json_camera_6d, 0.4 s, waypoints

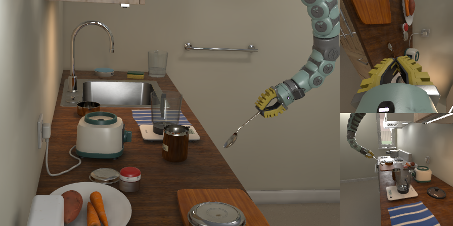R 285 -11 1566, -83 56 -2, -52 -78 -35, 0. Camera 1563, 6 -96 -29
{"arm": {"position": [0.285, -0.011, 1.566], "rotation": [0.207, 0.277, -0.938, -0.519, -0.782, -0.345], "gripper": 0.000}}

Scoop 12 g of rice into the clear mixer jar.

{"arm": {"position": [0.256, -0.029, 1.598], "rotation": [0.123, 0.284, -0.951, -0.399, -0.863, -0.310], "gripper": 0.000}}
